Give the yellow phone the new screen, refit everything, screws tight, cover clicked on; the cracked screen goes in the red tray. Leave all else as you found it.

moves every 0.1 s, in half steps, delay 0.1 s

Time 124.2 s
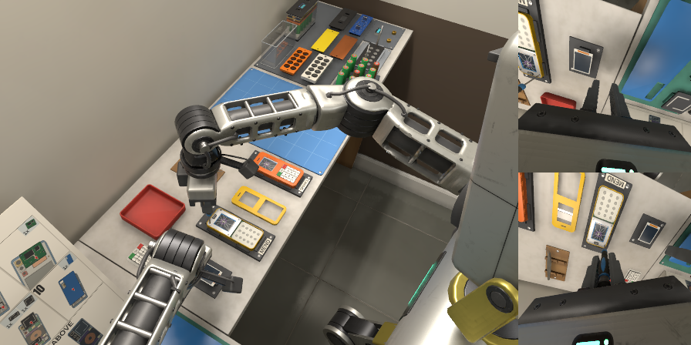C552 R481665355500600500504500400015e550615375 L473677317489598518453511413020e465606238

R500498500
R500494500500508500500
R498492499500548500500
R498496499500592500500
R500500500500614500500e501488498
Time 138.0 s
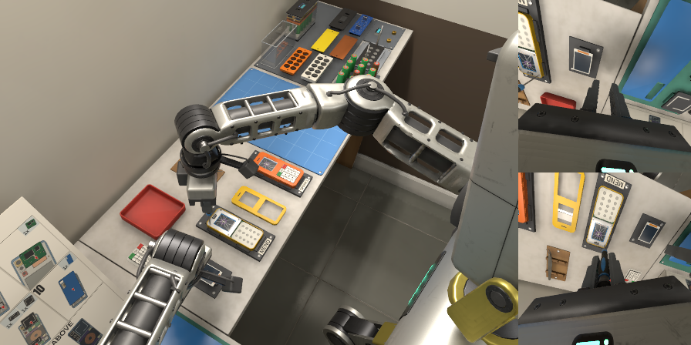C552 R481664355500600500490500400015e551614375 L472677317489598518453511413020e465606238

R500500500500614500500
R498500499500618500500
R498500499500620500500
R500500500500620500500
R499500502499620502500
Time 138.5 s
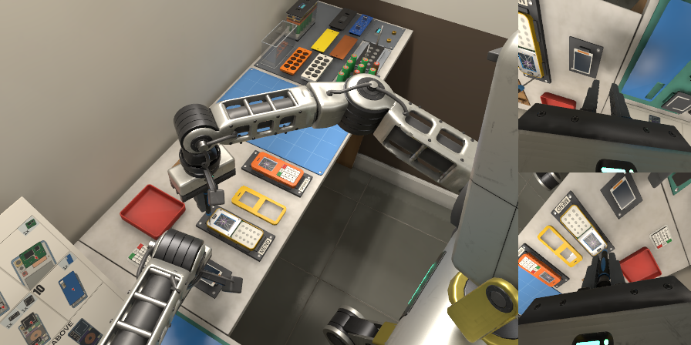C552 R481664354501600500408501462015e550613374 L472677317489598518453511413020e465606238

R499500502499620502500
R500500500500620500500
R500500500500620500500e500486497
R500498500500622500500
R499498502500622500500
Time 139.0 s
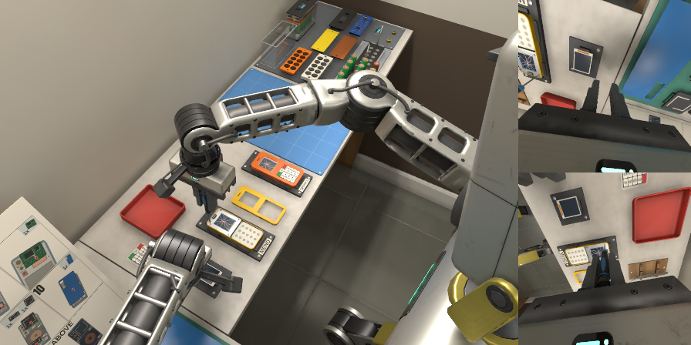C552 R481664355500600500424500566015e551610374 L472677317489598518453511413020e465605238

R499500502500620500500
R502500501500620500500
R502500501500620500500
R502500501500620500500
R500500500500620500500
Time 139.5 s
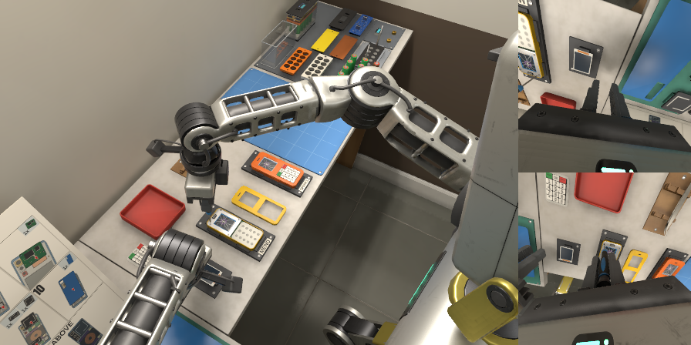C552 R481664355500600500525500597015e551608374 L472677317489598518453511413020e465605238

R500500500500620500500
R500500500500620500500
R503500500500620500500e504480495
R501500498500620500500
R500498500500620500500
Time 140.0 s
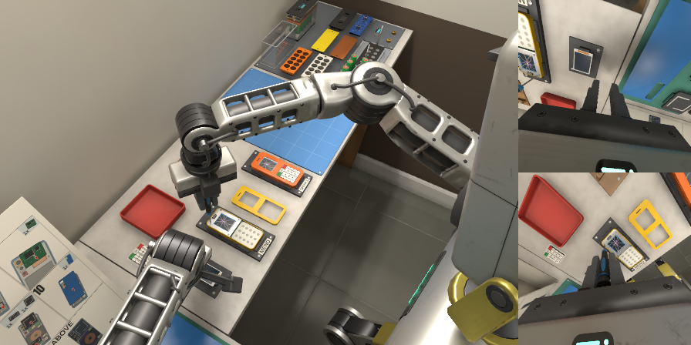C552 R481664355500600500598500522015e551605372 L473677317489598518453511413020e465606238

R500500500500620500500
R503500500500620500500
R501500498500620500500
R501500498500612500500
R500498500500572500500
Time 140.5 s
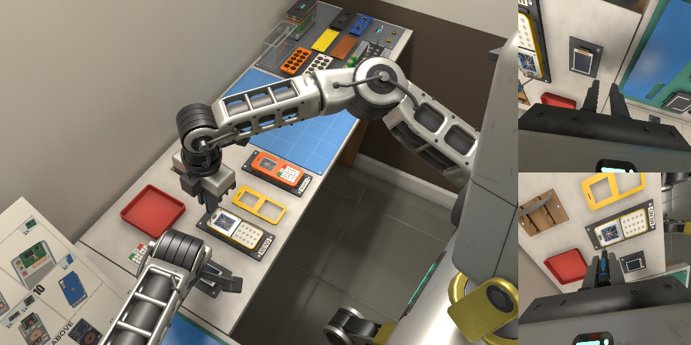C552 R482664355500600501559500420015e552601371 L472677317489598518453511413020e465606238

hold
hold
R500502500500500500500
hold
hold
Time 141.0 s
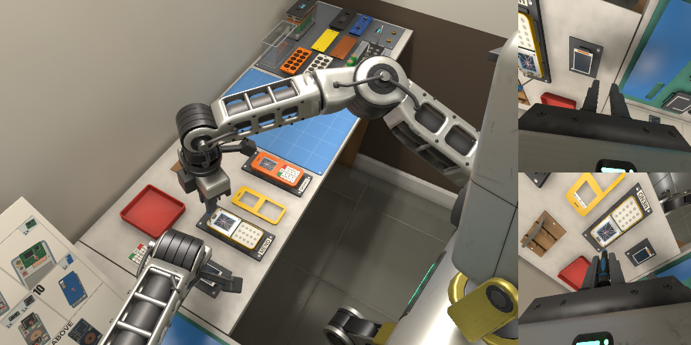C552 R482664355500600500555500417015e552601371 L472677317489598518453511413020e465606238

R498502499
R498504499
R498506499
R500508500500492500500
R500506500500452500500
R500506500498406499500
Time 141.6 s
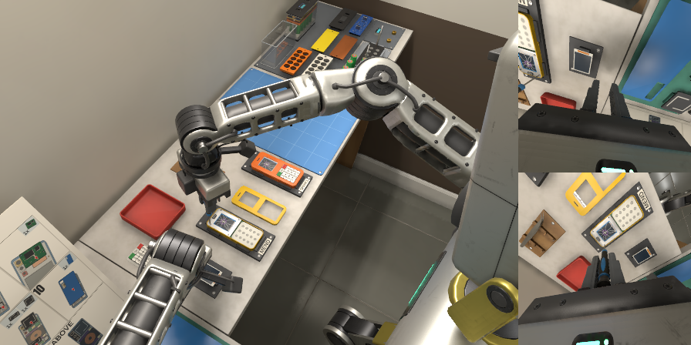C552 R481665355500600501560501420015e551602371 L473677317489598518453511413020e465605238

R499506502498384499500
R500506500500378500500
R500506500500378500500
R500506500500378500500
R499506502498378499500
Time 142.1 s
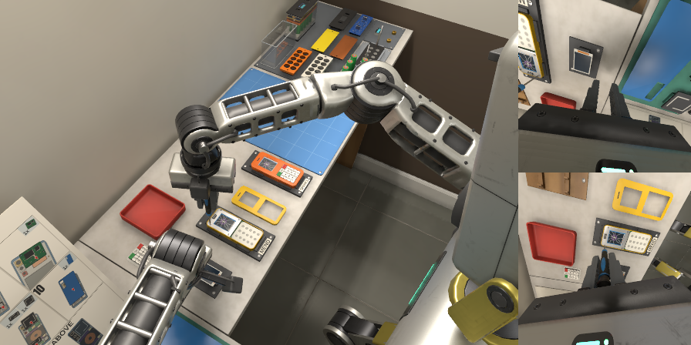C552 R481665355500600501599500513015e551606372 L473677317489598518453511413020e465606238

R499506502500378500500
R500506500500378500500
R500506500500378500500
R500506500500380500500
R500506500498380499500
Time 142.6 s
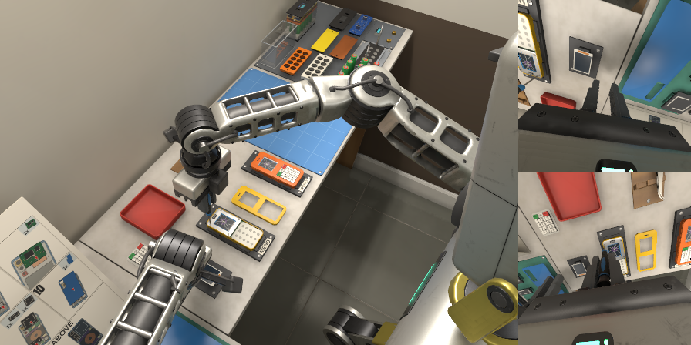C552 R481665355500600501533500594015e551609374 L473677317489598518453511413020e465606238

R500506500498378499500
R498506499500378500500
R500506500500378500500
R500506500500378500500
R500506500500378500500
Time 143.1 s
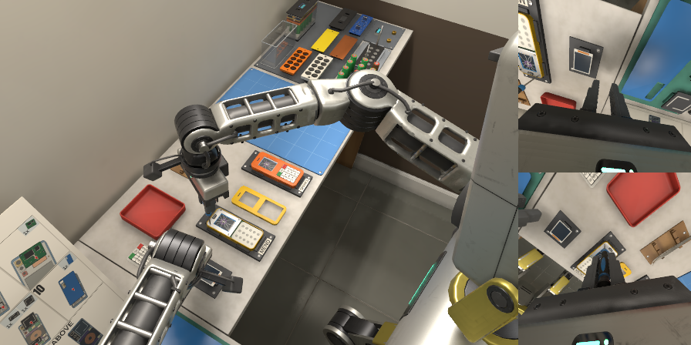C552 R481665354500600500431500572015e551611374 L473677317489598518453511413020e465606238

R500506500500378500500
R500506500498378499500
R500506500498378499500
R501506498500378500500
R501506498500378500500
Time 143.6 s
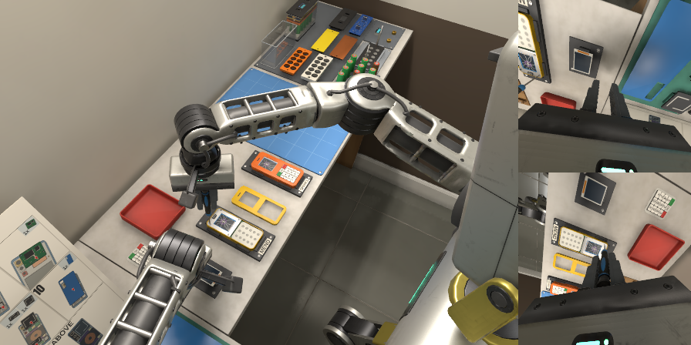C552 R481665354500600500405500470015e551613374 L473677317489598518453511413020e465606238

R500506500500378500500e502500501
R500506500500378500500
R500506500500378500500
R500506500500386500500
R500506500498428499500
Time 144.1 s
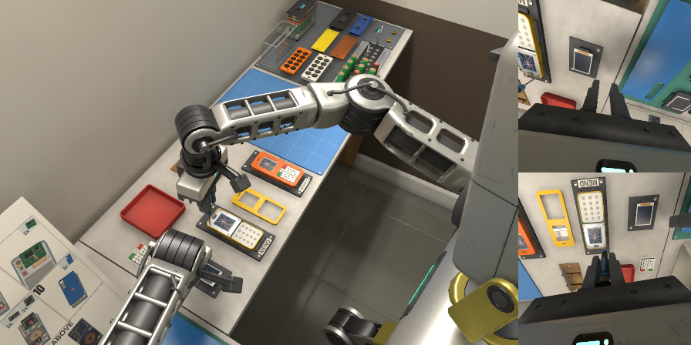C552 R481665354500600500483500401015e551614375 L473677317489598518453511413020e465606238

R500506500498472499500
hold
R501506498
hold
R501502498
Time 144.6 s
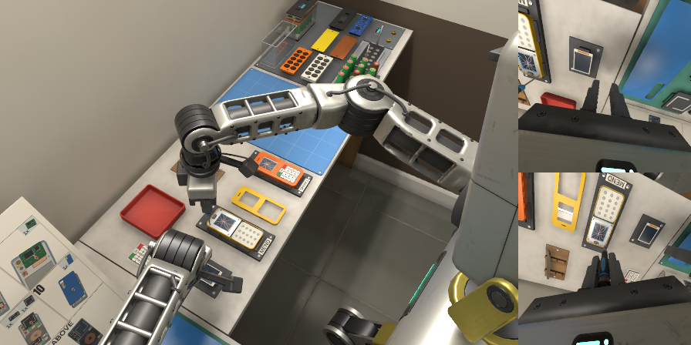C552 R481665354500600500505500400015e551614375 L473677317489598518453511413020e465606238

R501498498500508500500
R500496500500548500500
R500496500500594500500
R500498500500616500500
R498500499500620500500
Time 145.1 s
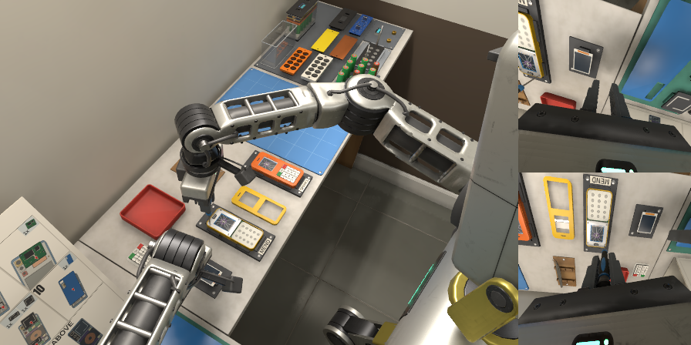C552 R481664354500600500460500408015e551613375 L473677317489598518453511413020e465606238

R498500499500620500500
R500500500500620500500
R499500502500620500500
R499500502499620502500
R500500500499620502500
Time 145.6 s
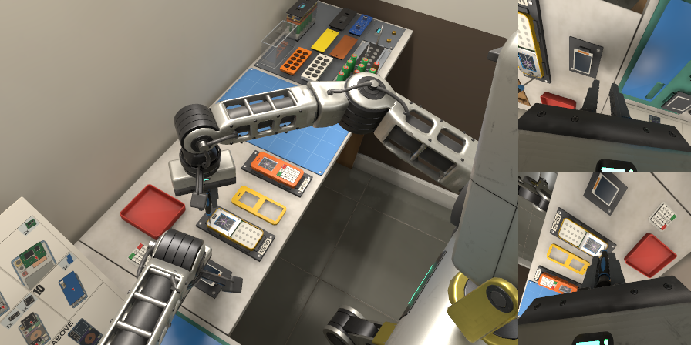C552 R481664354500600500400500494015e551612374 L472677317489598518453511413020e465605238

R502500501500620500500
R499498502500620500500e501484496
R499498502500620500500
R500500500500620500500
R500500500500622500500
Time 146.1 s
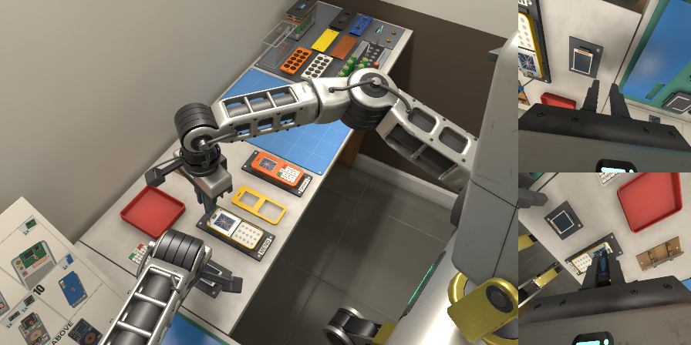C552 R481664355500600500460500592015e551609374 L473677317489598518453511413020e465606238

R500500500500622500500
R502500501500620500500
R502500501500620500500
R500500503500620500500
R502500501500620500500
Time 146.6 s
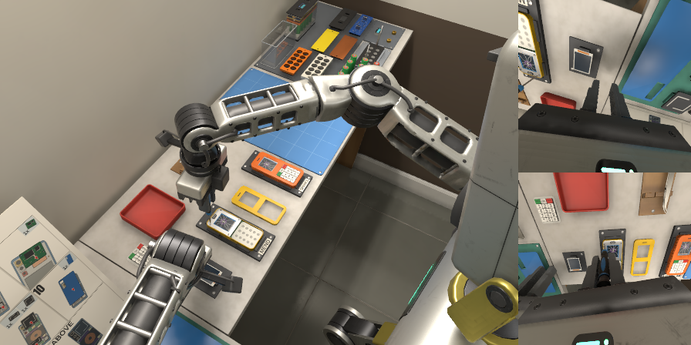C552 R481664355500600500564500577015e551607373 L472677317489598518453511413020e465606238

R501500498500620500500
R501500498500620500500
R500500500500620500500
R500500500500620500500e501484493
R501500498500622500500
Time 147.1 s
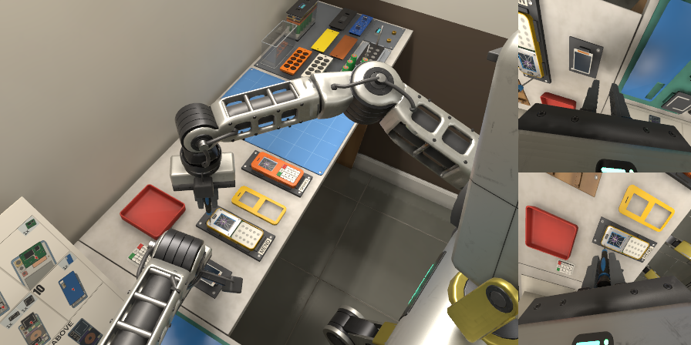C552 R481664355500600500599500488015e551604372 L472677317489598518453511413020e465606238

R501498498500622500500
R501500498500612500500
R500500500500570500500
R500500500500526500500
hold
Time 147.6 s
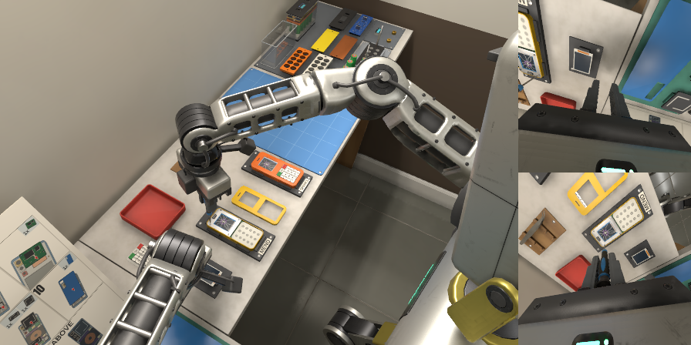C552 R482664355500600500555500416015e551601371 L472677317489598518453511413020e465606238

hold
R500502500
R500504500
R500508500
R500508500500492500500
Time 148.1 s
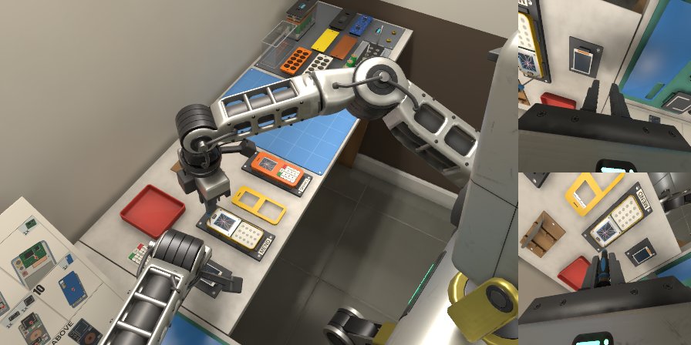C552 R482665355500600500555500416015e551602371 L472677317489598518453511413020e465606238

R500504500500452500500
R499504502500406500500
R499504502500384500500
R499504502500380500500
R500504500500378500500
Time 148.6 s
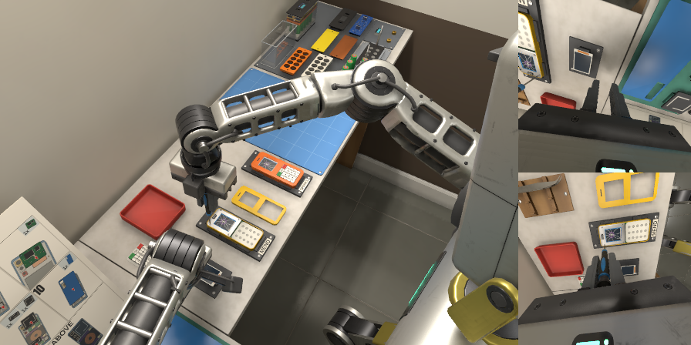C552 R481665355500600500598500479015e551604372 L473677317489598518453511413020e465606238

R500504500500378500500
R500504500500378500500
R499504502500378500500
R499504502500378500500
R500504500500378500500
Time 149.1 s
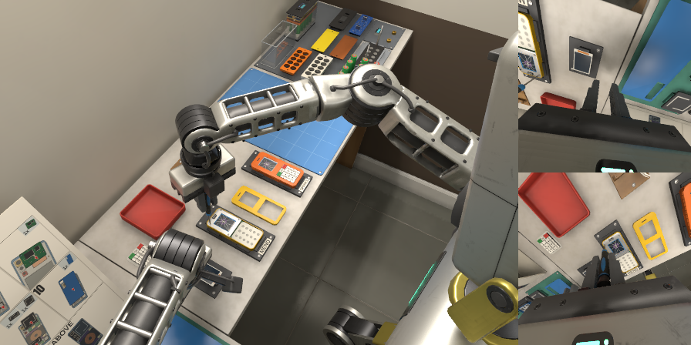C552 R481665355499600500563500578015e551608373 L473677317489598518453511413020e465606238

R500504500500378500500
R500504500501378498500
R500504500501378498500
R500504500500378500500
R500504500500380500500e497504500
